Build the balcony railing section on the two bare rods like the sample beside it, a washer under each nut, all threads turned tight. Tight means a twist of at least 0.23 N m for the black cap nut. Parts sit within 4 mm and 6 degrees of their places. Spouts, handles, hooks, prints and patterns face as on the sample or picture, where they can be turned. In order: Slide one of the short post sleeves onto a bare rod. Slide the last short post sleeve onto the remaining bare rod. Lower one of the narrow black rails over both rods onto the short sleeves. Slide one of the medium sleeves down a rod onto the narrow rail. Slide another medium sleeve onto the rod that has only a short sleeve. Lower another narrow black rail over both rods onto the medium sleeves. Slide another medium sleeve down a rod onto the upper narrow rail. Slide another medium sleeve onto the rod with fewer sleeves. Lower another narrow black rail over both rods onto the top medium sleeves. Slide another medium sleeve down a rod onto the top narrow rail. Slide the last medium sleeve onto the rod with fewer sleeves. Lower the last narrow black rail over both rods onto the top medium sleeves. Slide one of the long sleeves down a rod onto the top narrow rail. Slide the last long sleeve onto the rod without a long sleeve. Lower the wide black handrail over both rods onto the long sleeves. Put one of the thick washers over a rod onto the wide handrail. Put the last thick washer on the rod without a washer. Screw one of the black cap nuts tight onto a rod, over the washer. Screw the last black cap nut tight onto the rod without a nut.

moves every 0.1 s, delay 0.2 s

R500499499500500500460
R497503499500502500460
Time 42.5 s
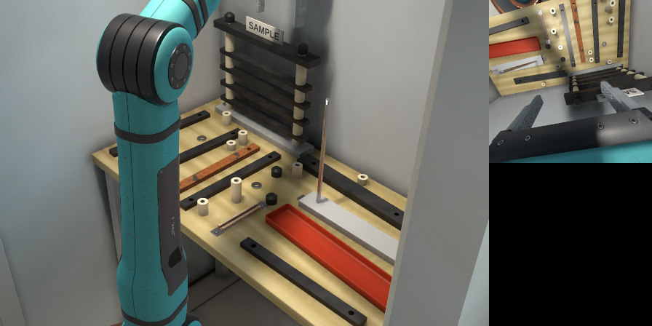C535 R520639586500600500431500572110

R492510500500504500460
R488515500499509501460
R486517500499515502465
R487517500499520502500
R489515500499522502500
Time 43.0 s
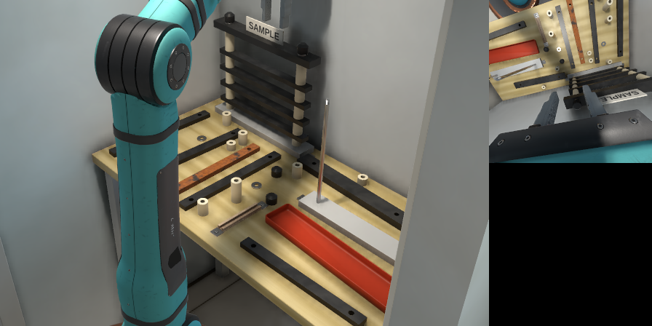C535 R517643586499600499436500577036

R490513500499523502500
R491513500499523503500
R491512500499523503500
R492512500499523503500
R492512501499522503500
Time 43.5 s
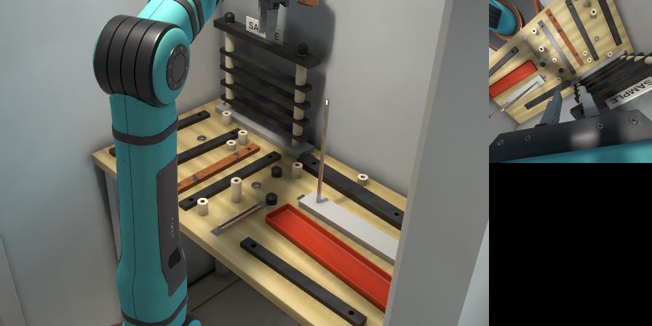C535 R513650587495600498466500594034

R493512502500522503500
R492513502500523503500
R492514502500523502500
R492516503500523502500
R492517503501522503500
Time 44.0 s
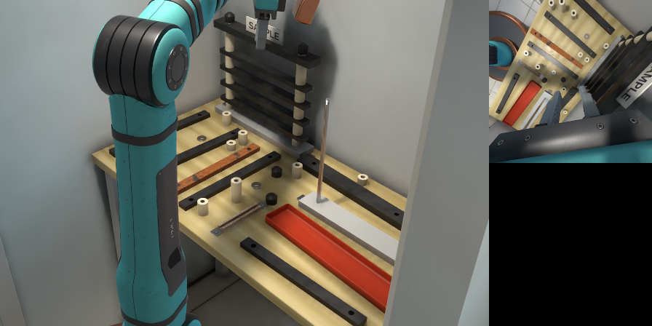C535 R509656588490600500501500600034

R492519504501523503500
R492519504501523503500
R492522506501523503500
R492524506502522503500
R492526506502522503500
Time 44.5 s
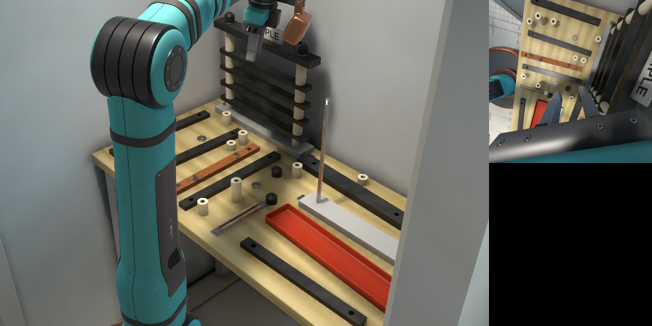C535 R506665590487599505536500593034

R491527506502522503500
R491530507502523503500
R491533507502523503500
R491535507503523502500
R491536507503522502500
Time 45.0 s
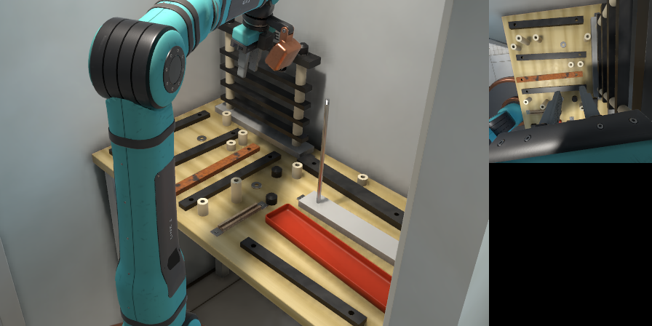C535 R502678594485598512566500575034

R490537506504522502500
R491539506504522502500
R490541506504523502500
R490542507505523502500
R490543508505522502500
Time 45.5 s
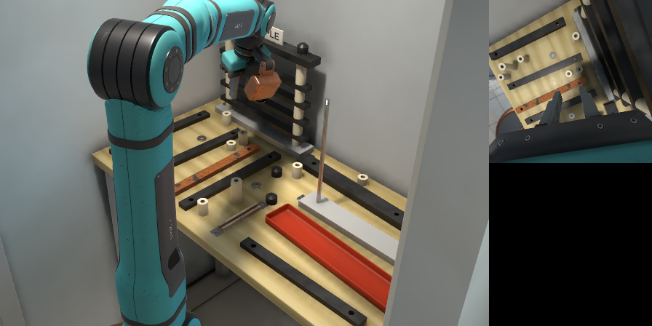C535 R498695597488597522588500548034

R491543508506522502500
R491543508506521501500
R492542507506519501500
R494537505504514501500
R496530502503509501500
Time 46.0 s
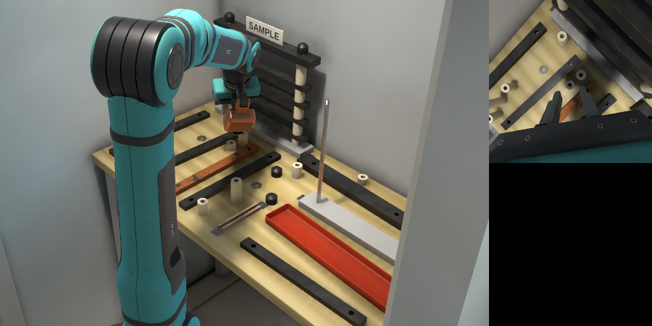C535 R494715601495594533599500515034

R498522500501504500500
R499517499
R500510499
R500505499
hold
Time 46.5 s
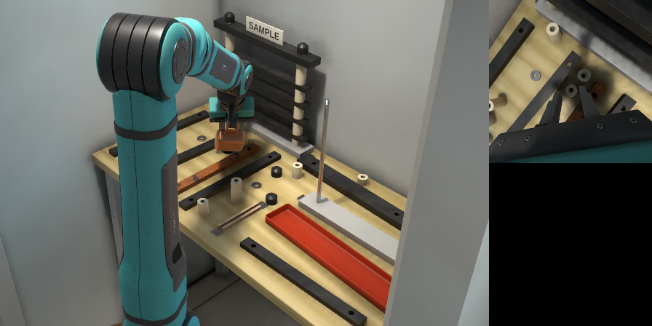C535 R492728602498593536600500505034

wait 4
R500497498
hold
hold
hold
R500500499
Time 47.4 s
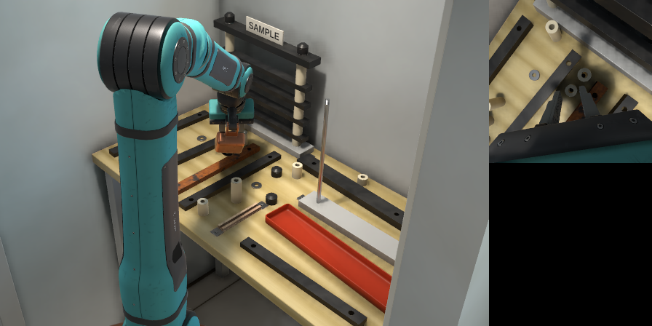C535 R492728602498593536600500505034

R500508499
R500517499
R500521499
R500518499
R500510498
hold
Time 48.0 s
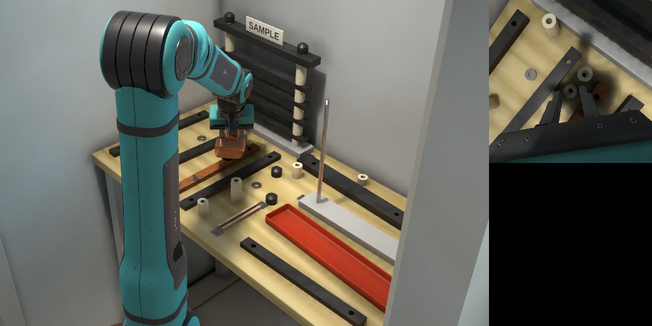C535 R492733602498593536600500505034

hold
R500499499500500500466
hold
hold
hold
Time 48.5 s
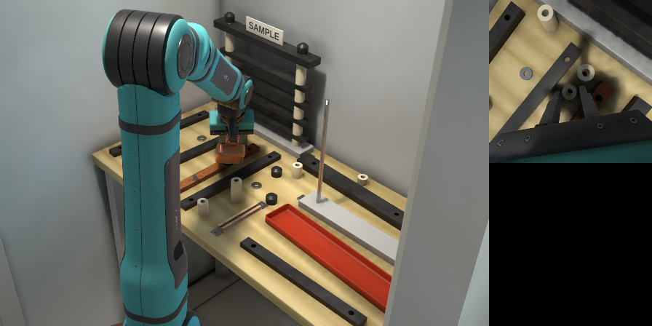C535 R492736602498593536600500505028

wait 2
R501488498500499500500
R503476496500497500500
R509460492501492500500
R515449487501487500500
R520442482500483500500
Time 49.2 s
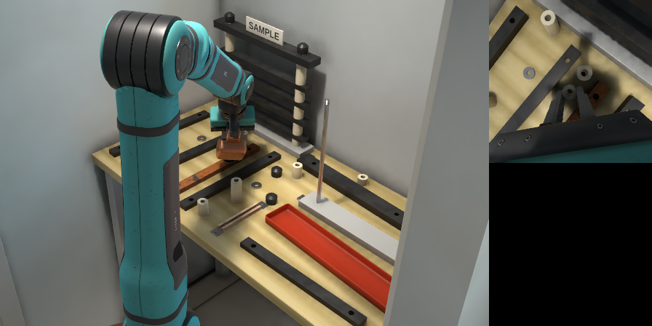C535 R493732601497593535600500507024

R522439479500481500500
R523439479500479500500
R524439479500479500500
R524439480500479500500
R524440479500479500500
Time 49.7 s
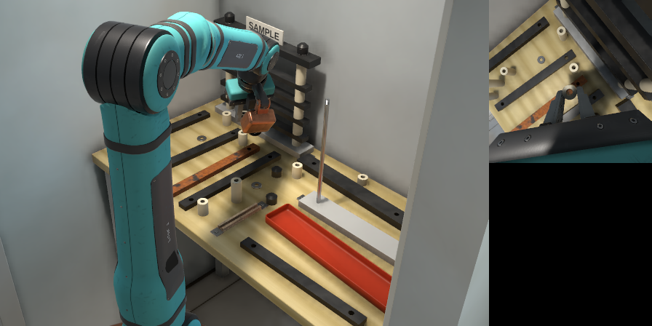C535 R502706594488593534594500534024

R524440478500479500500
R525441475500479500500
R528445471500479500500
R531450466500480500500
R534457461500480500500
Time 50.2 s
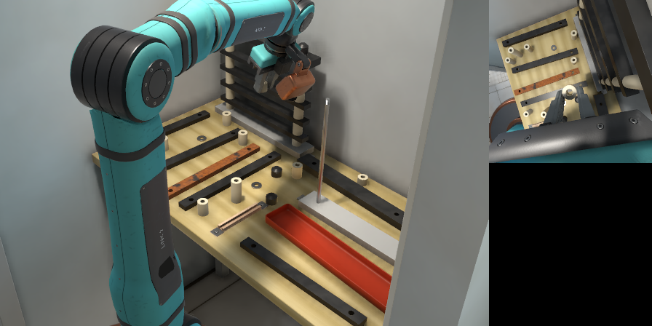C535 R513680584477593528578500563024

R537464456500481500500
R538471452500482500500
R540476449499483500500
R540479448499484499500
R541482448499484499500
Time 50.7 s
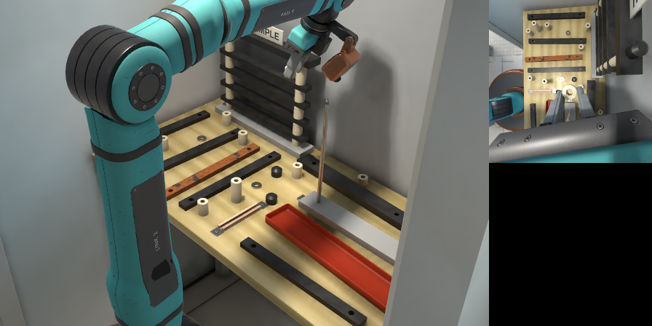C535 R529663565470593521556499583024

R540485448499485499500
R538489450499486500500
R530496459499489500500
R522503471499492500500
R512508484
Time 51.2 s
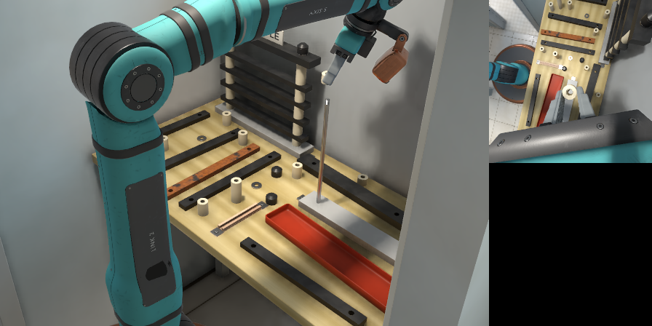C535 R546655542466593513535500594024

R505509493500498499500
R500508498
R499506499
hold
R499501500
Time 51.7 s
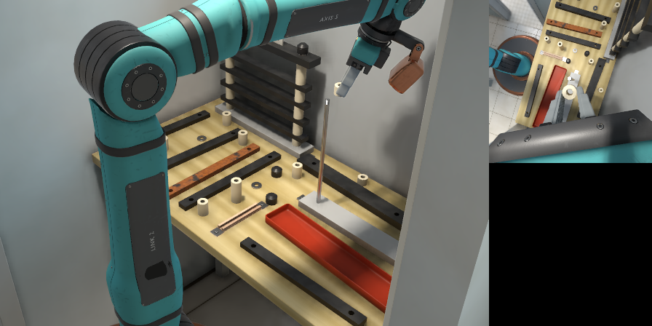C535 R551659537466593511530499595024

hold
R499499500
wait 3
R499499500
hold
R498499500
hold
hold
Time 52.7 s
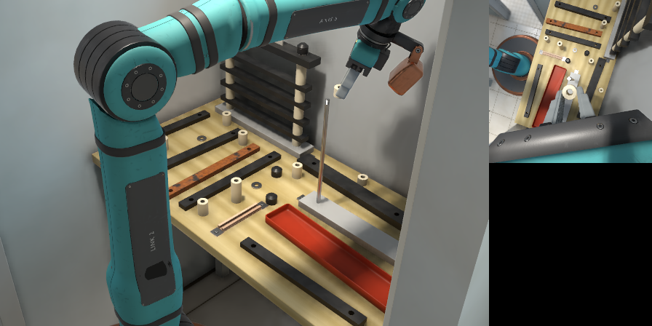C535 R551659537466593511530500595024

hold
R491500503
R484502505
R482503505
R487505503
R493507502
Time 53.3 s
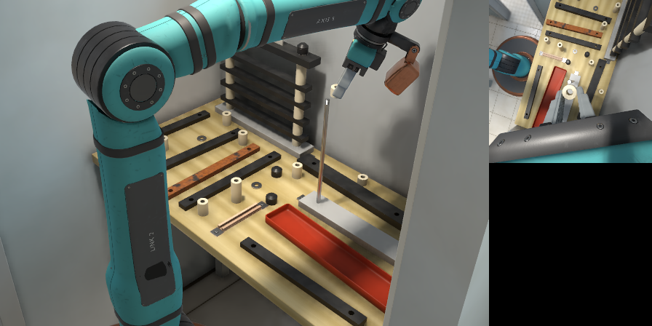C535 R548660538466593511530500595024

R497508501
R499509500
R499514499
R499526499
R499539499
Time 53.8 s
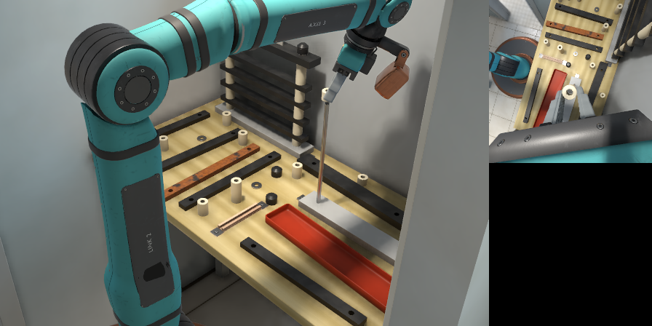C535 R545663539466593511530500595024

R500551500
R500559500
R499563500
R499564499
R499564499
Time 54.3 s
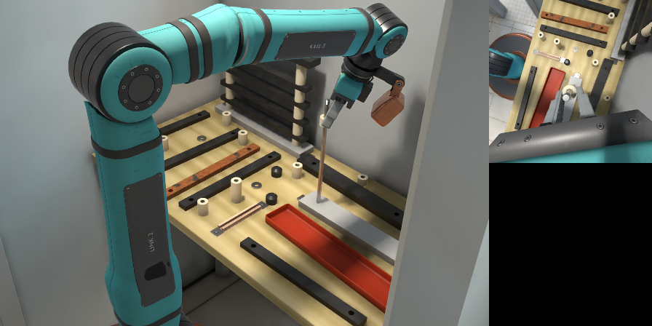C535 R545681539466593511530500595024

R499564499
R500564500
R500563500
R499556499
R499547499500500500500
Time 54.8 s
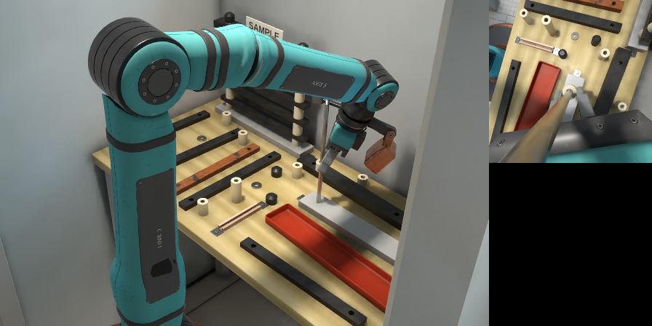C535 R545711539466593511530500596024

R499532499
R500520500500500500521
R500509500
hold
R499500499
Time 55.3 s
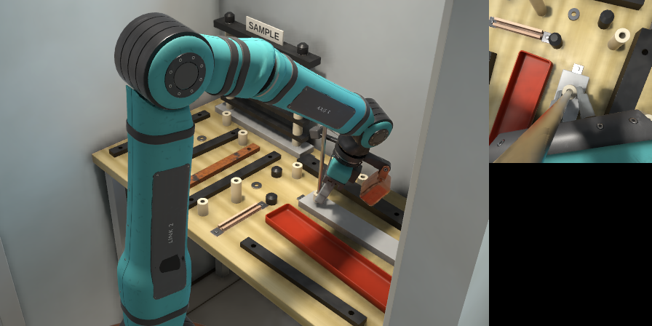C535 R545731539465593511530500595032

hold
hold
hold
R501496503498500500500
R503493506496500501500
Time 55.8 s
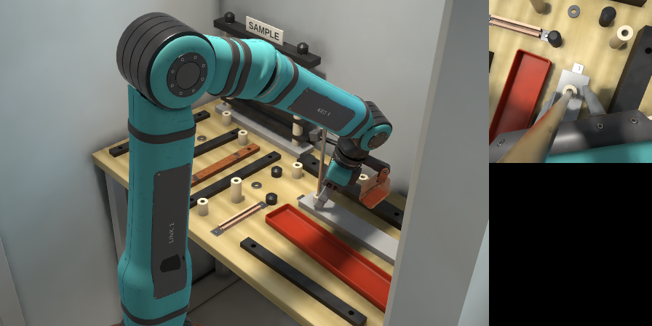C535 R545732539465593511530500595045

R507490507496503501500
R511488505498506501500
R514487505500511501500
R515489508501514502500
R516492511501518502500
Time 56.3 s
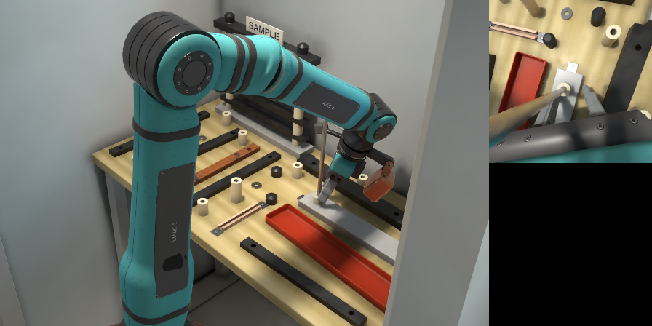C535 R548728541465593509534504594045

R515494513501521502500
R514494513502523502500
R514494513502523501500
R514494513503523501500
R513494514502523501500
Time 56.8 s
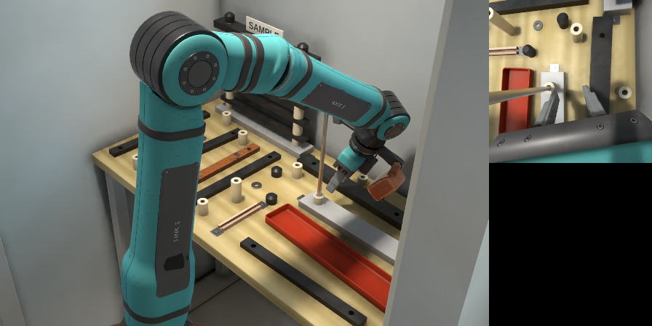C535 R555725547466592521560504580045

R512494514503523501500
R511494513502523501488
R511494512503523500500
R511494512503523500500
R512494512503523500500
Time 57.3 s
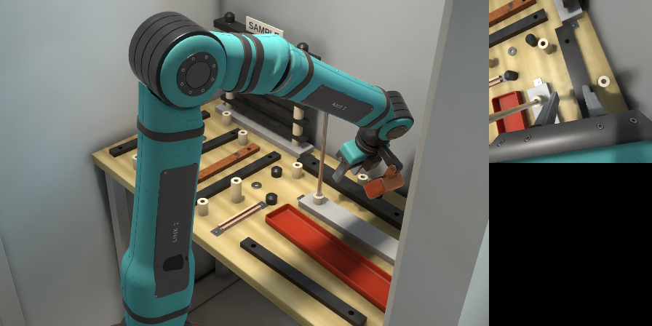C535 R561723553475590535584503554035

R512495513503523500500
R512495512502523500500
R512495512503523500500
R512495512503523500500
R512495512503523499500
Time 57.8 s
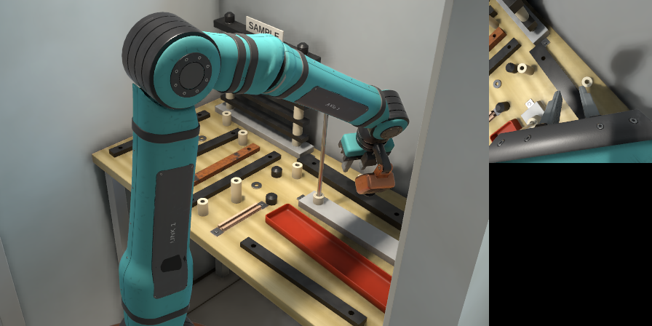C535 R567721558489589545598502521033

R512496511503523499500
R512496511503523499500
R512499510503521499500
R510502509503518498500
R507508505502512498500
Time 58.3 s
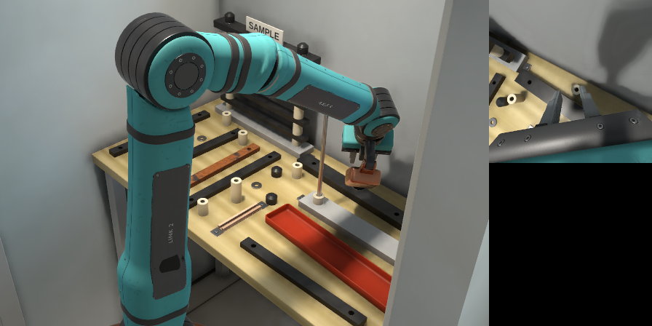C535 R572720564507587550599501485033

R503513502501507499500
R501516500
R500515500
hold
R499503500
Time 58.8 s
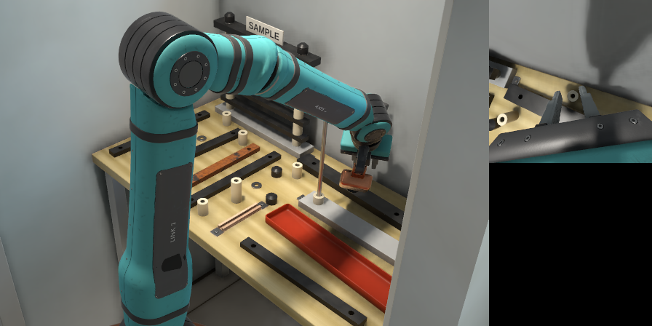C535 R575725566515585550596500471033

hold
hold
hold
R499507499
R499516499
R499521499
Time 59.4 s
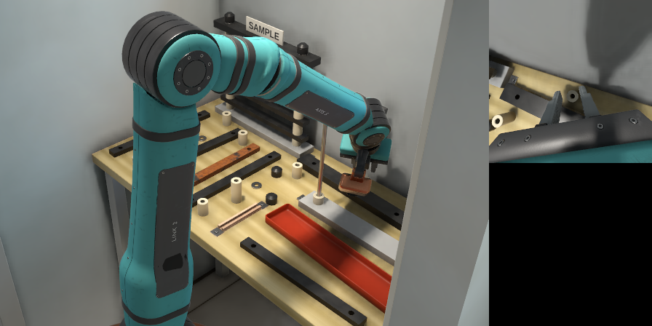C535 R575727566515585550596500471033

R499518499
R499511499
hold
hold
R499498500500501500467
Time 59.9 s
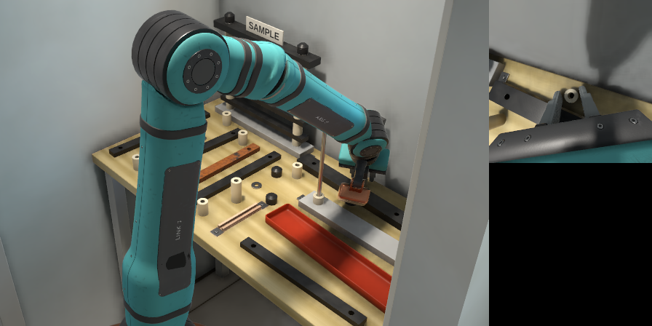C535 R575734566515585550596500471033

hold
hold
hold
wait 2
R499490497
R499482494
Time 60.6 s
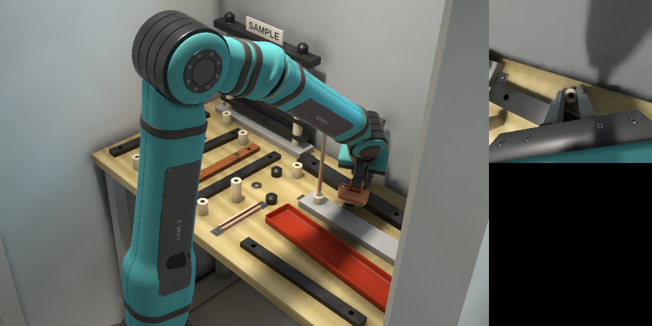C535 R575734566515585550595500470024

R498478484501502500500
R497480474501503500500
R496485463500505500500
R495488456500506500500
R494491449499507500500
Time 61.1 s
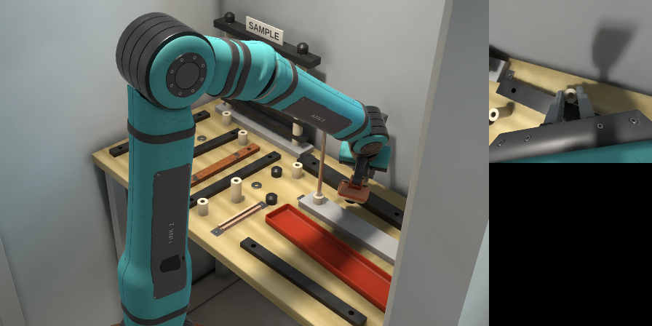C535 R574728559517585550595501468024

R494492444500507500500
R494495439499507500500
R494498438499507500500
R493501439499507499500
R493503443499507500500
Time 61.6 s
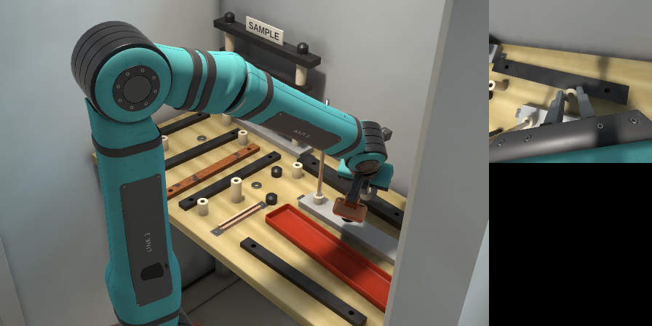C535 R572724536521585548591501458024

R494507455499505500500
R497511469500504500500
R498513484
R499511493500501500516
R499506498
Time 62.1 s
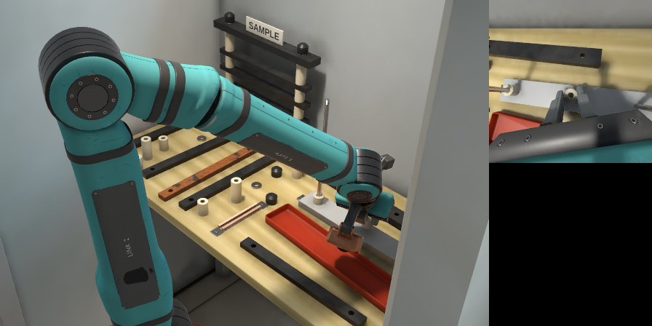C535 R569727515525585546587500451024

hold
hold
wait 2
R499500499497500501500
R498502498494500503500
R498503498491500505500
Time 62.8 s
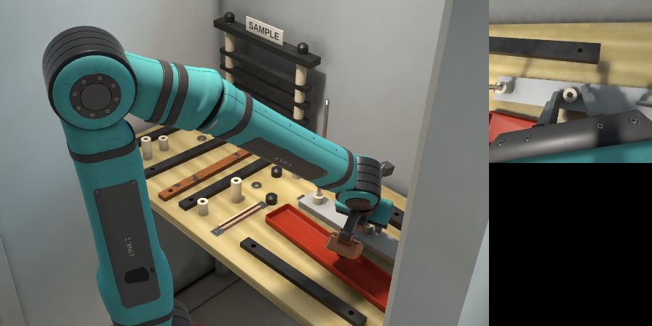C535 R569730514525585546587501451040

R497504497489500506500
R498503497490500505500
R498502497493500504500
R499501499496500502500
hold
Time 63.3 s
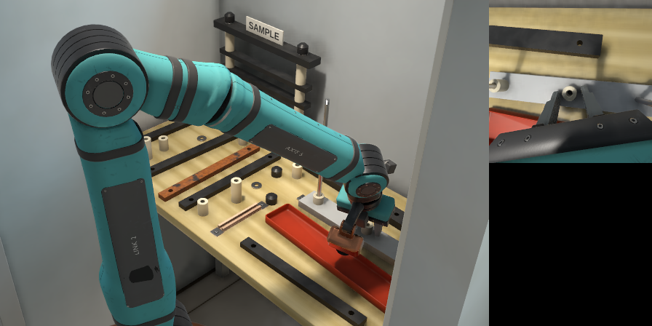C535 R569732513519592533587500451040

hold
R499498499500500500460
hold
hold
hold
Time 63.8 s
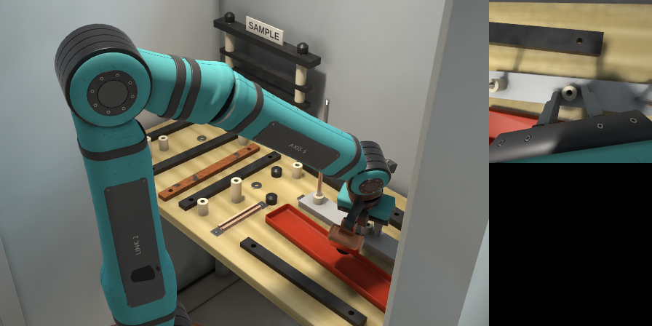C535 R569732513518593531587500451029

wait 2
R500489500
R500477499
R501459497
R502446495
R503438493
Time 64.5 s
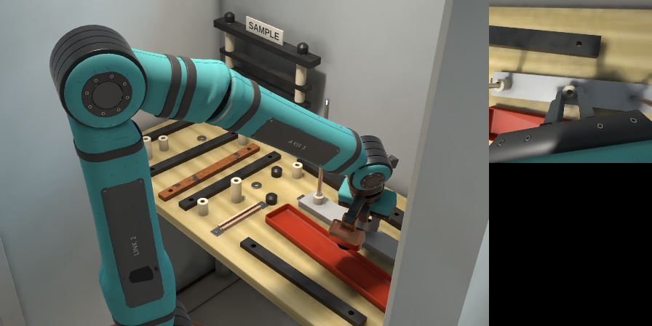C535 R569727513518593531587500451024

R504434491
R505434490
R507433488
R508434487
R509435485
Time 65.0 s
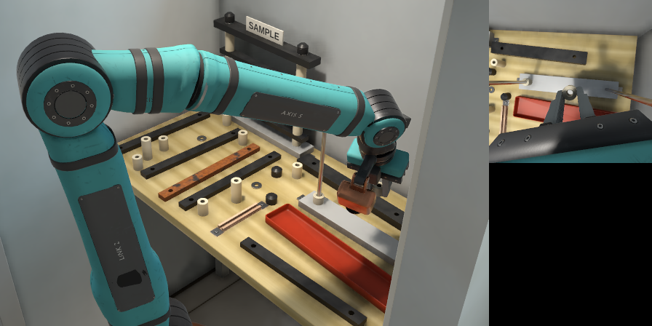C535 R571700509518593531587500451024

R511436482
R513438479
R517441473
R520447468
R523456464
